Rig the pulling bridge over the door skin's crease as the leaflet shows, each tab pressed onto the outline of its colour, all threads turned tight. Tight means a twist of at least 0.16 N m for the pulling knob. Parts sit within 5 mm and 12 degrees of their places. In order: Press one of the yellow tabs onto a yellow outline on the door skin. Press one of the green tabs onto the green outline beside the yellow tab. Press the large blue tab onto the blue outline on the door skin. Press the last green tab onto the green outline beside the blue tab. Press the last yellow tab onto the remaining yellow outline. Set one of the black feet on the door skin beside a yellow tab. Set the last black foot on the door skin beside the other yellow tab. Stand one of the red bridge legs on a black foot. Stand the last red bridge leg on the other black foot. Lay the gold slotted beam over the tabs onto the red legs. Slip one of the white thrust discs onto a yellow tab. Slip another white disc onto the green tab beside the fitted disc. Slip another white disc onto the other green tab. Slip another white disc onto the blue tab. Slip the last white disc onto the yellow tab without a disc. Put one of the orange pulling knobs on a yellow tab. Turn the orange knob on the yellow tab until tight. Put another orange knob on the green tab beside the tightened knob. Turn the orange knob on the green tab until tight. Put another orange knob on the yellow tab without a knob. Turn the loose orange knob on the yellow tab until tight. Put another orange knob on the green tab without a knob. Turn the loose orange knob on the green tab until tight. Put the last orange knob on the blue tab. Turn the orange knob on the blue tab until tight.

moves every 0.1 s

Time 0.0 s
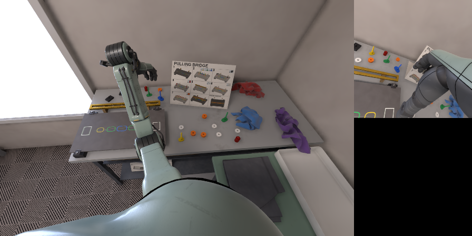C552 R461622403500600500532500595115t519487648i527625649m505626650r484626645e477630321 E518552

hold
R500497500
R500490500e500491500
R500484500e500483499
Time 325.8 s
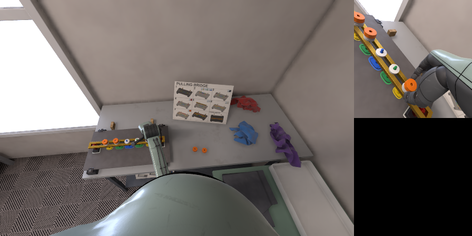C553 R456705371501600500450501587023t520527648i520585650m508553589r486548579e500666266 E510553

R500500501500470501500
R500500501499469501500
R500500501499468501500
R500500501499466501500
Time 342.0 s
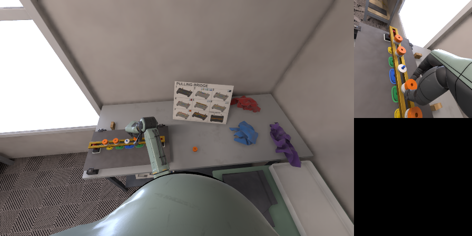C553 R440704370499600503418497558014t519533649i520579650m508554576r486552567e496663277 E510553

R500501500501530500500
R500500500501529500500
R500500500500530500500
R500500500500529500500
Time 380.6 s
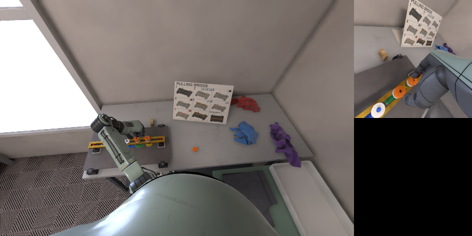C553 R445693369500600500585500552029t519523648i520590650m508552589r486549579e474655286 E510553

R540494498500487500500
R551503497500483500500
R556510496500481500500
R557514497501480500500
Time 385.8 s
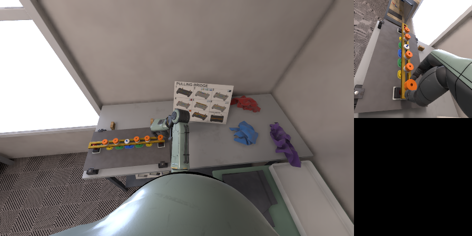C553 R476694366502600501405501530015t519532648i521578650m508554576r486551568e506663278 E510553

R444485502500468501500t504518496
R443487502499468501500
R443488502499468501500
R444489502499468501500
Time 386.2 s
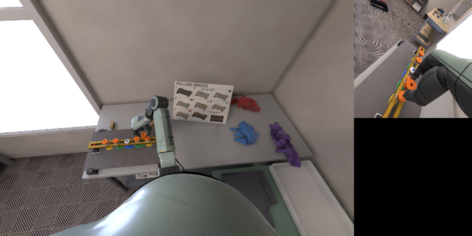C553 R451688367501600501402502482015t521532648i521578650m508554576r486551568e497656295 E510553

R444491502499469502500
R447495501500471502500
R451500501500472501500
R460508501500478501500
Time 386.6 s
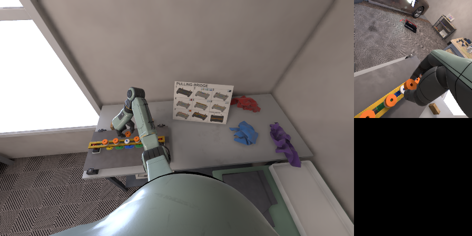C553 R431687368500600501417501444015t521532648i521578650m508554576r486551568e483644310 E510553

R472517500500484501500
R485521500500491501500
R495519500
R500512500
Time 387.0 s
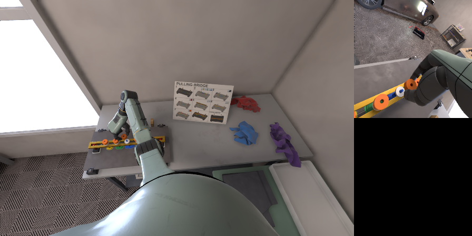C553 R422696368500600500427500432015t521532648i521578650m508554576r486551568e476638314 E510553

hold
R501500500501500500500
hold
hold
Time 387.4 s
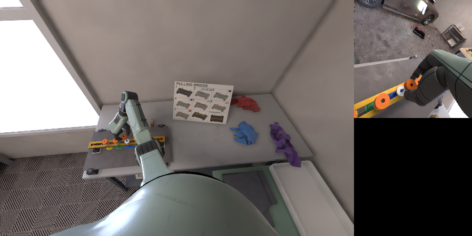C553 R423696368500600501427500432015t521532648i521578650m508554576r486551568e477638314 E510553

R500505500500500502500
R501512501499500503500
R502515501
R501512501
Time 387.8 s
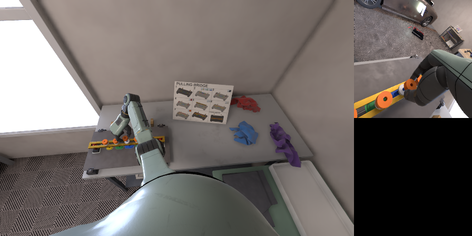C553 R423700368497600500427498432015t521532648i521578650m508554576r486551568e477638314 E510553

R500510500
R500508500
R500504500
R500501500
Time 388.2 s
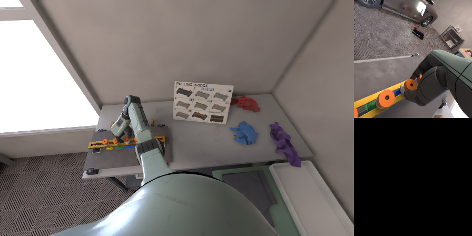C553 R423704369497600500427498432015t521532649i521578650m508554576r486551568e477637315 E510553

hold
hold
R500501500500511500500
R501500500500522500500
R501500499500530501500
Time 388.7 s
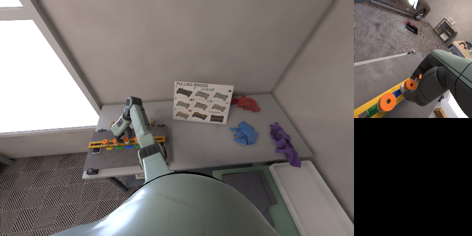C553 R423704368497600500419498441015t521532649i521578650m508554576r486551568e480642310 E510553

R501501500500536501500
R501501500500538500500
R500501499501539500500
R500501499501539500500
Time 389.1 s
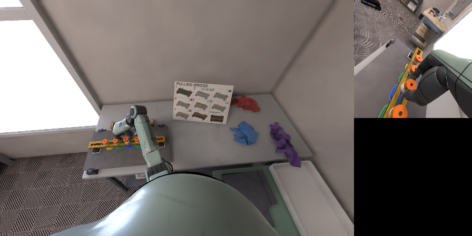C553 R423704369498600502400498492015t520532648i521578650m508554576r486551568e487655294 E510553

R500500499500537500500
R500501499500534500500
R500501499501533500500
R500500499501532500500
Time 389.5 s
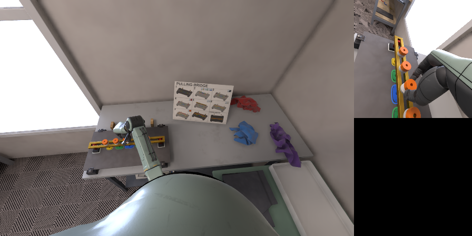C553 R423704369499600502411498545015t520532649i521578650m508554576r486551568e490661280 E510553

R500500499501530500500
R500501499501530500500
R500501499501530500500
R500500499500529500500
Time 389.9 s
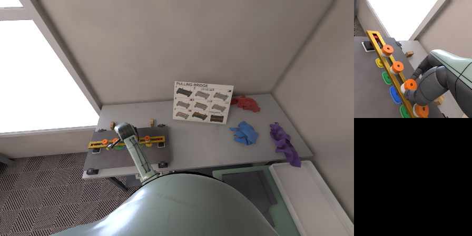C553 R423704369500600504446497584015t520532648i521578650m508554576r486551568e490663273 E510553

R500501499500529499500
R500501499500530499500
R500500499500531499500
R499501499500532499500
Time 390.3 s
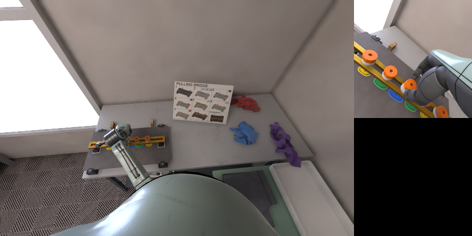C553 R423704368501600503483497598015t520532648i521578650m508554576r486551568e485662272 E510553

R499501499500533499500
R500501499500534499500
R500501499500537499500
R499501500499539499500
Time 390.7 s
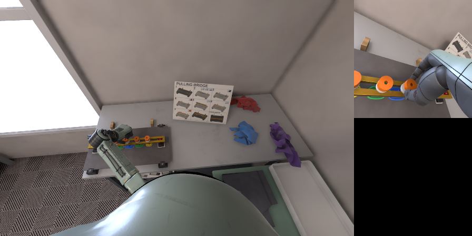C553 R423704368502600502541497591015t520532649i521578650m508554576r486551568e475658278 E510553

R499501500499540499500
R499501499499540499500
R499500499499539499500
R499500500499535499500
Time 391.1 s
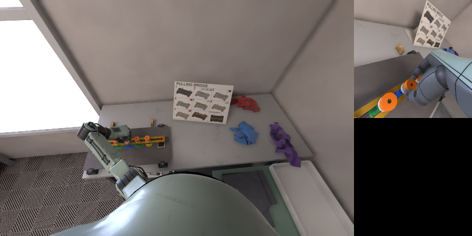C553 R423704368503600500586497552015t520532648i521578650m508554576r486551568e461647290 E510553

R499500500499532500500
R500500500499530500500i502483495
R500500500499527500500t502508498i501492498
R500500499499524500500t499500500i501500500
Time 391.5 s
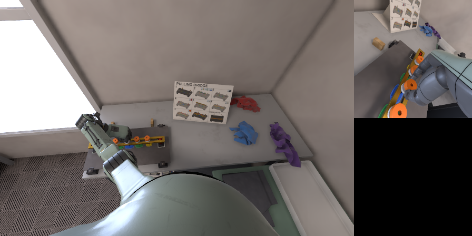C553 R423704368502600499600498509015t520532648i521578650m508554576r486551568e451634302 E510553

R500500499499516500500t500499500i500501500
R500500500499507500500
Rt500499500i499500500
Rt501499500i500501500
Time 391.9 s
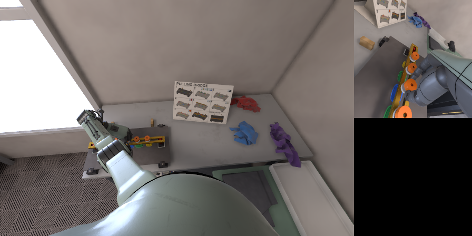C553 R423704368502600498600497493018t519531649i521580650m508555576r486551568e449627307 E510553

Rt500495500i499505500m500500501r500499501
Rt500495500i499506499m500499506r500498506
Rt500497500i499504500m500498509r500497508
Rt500501500m500498509r500498508
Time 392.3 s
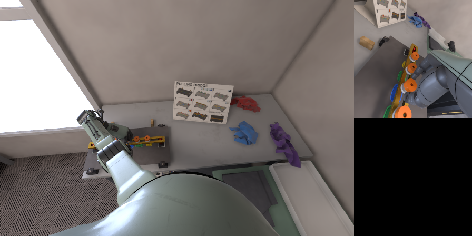C553 R423704368502600498600498494024t519526649i520585650m508554579r486550571e449627307 E510553

R500500500501497500500t500501500m499500507r500499506
R500500500501490501500m499500503
R500500499501484502500m500500503r500500502
R501499499502479502500m500500502
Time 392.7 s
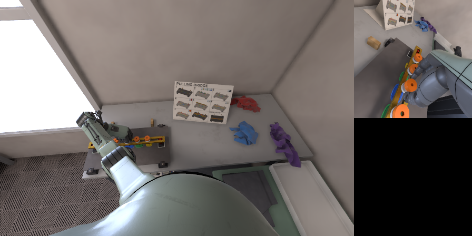C553 R423704368501600499600499508023t520527649i520586650m508552588r486548579e452634302 E510553

R501500499501473501500r500500501
R500501499501468500500
R500501500501466500500
R501500500500463500500
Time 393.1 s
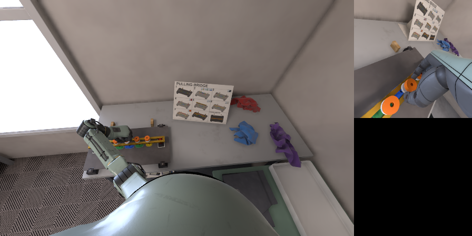C553 R423704368500600500586500552023t520527649i520586650m508552589r486548580e462648290 E510553

R501500500500461500500
R501501500501461501500
R500501500501462501500
R500500500501463500500
